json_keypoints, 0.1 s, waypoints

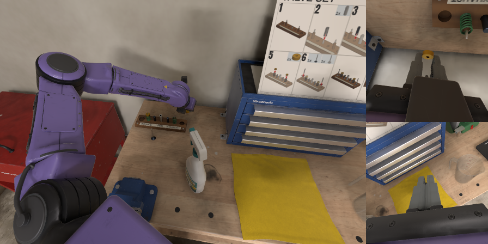R 462 -227 1272, 76 7 -64, 9 -100 -1, 4. L 611 364 990, 55 13 -83, -25 97 -1, 20. Base. Head 35 48. Camera 115 45 1546, 55 38 -74, 57 -82 0
{"right": {"points": [370.0, -235.6, 1349.3, 460.6, -215.1, 1272.4, 462.7, -238.9, 1272.3]}, "left": {"points": [544.9, 347.7, 1089.2, 605.8, 383.0, 990.0, 615.5, 344.6, 990.2]}, "base": [0.0, 0.0, 0.000], "head": [0.609, 0.838]}

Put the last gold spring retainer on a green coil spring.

{"right": {"points": [369.9, -234.9, 1349.3, 460.6, -215.3, 1272.3, 462.5, -239.1, 1272.1]}, "left": {"points": [509.6, 387.3, 1088.9, 571.0, 419.9, 989.5, 579.3, 386.0, 989.7]}, "base": [0.1, 0.0, 0.000], "head": [0.607, 0.838]}
